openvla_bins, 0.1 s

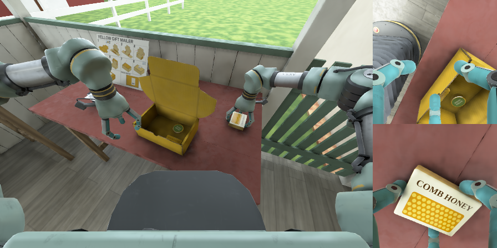R 277 -24 678, 0 66 75, -45 67 -59, 84, tips 0 -52 147, 43 23 147, -43 23 147. L -227 13 471, 0 65 76, -57 -62 54, 64, tips 0 40 147, 34 -20 147, -35 -20 147. Base. Head 0 49. Camera 513, 0 -66 -75

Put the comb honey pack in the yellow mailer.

128 118 116 128 128 128 123 128 128 128 128 128 128 128 128 128 128 128 128 128 128 128 114 128 128 128 128 128 128 128 128 128 128 128 128 128 128
